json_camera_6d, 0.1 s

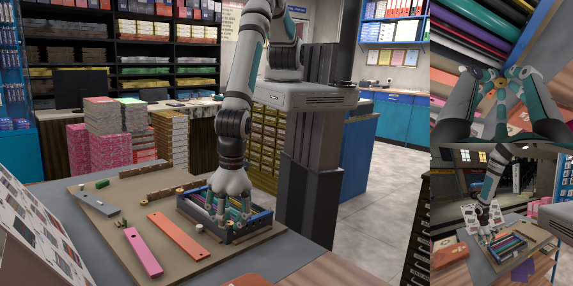R 36 198 794, -2 96 27, 17 27 -95, 29, tips 0 -23 147, 22 -7 147, 13 18 146, -13 19 146, -22 -7 147. Base. Camera 485, 2 -96 -27
{"arm": {"position": [0.036, 0.198, 0.794], "rotation": [0.986, -0.027, 0.167, 0.168, 0.270, -0.948], "gripper": 0.029, "thumb": [0.000, -0.023, 0.147], "index": [0.022, -0.007, 0.147], "middle": [0.013, 0.018, 0.146], "ring": [-0.013, 0.019, 0.146], "little": [-0.022, -0.007, 0.147]}, "base": [0.000, 0.000, 0.000]}

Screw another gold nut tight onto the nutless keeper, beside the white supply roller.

{"arm": {"position": [0.036, 0.198, 0.794], "rotation": [0.964, -0.054, 0.260, 0.264, 0.267, -0.927], "gripper": 0.029, "thumb": [0.000, -0.023, 0.147], "index": [0.022, -0.008, 0.146], "middle": [0.014, 0.018, 0.146], "ring": [-0.013, 0.019, 0.146], "little": [-0.023, -0.006, 0.147]}, "base": [0.000, 0.000, 0.000]}
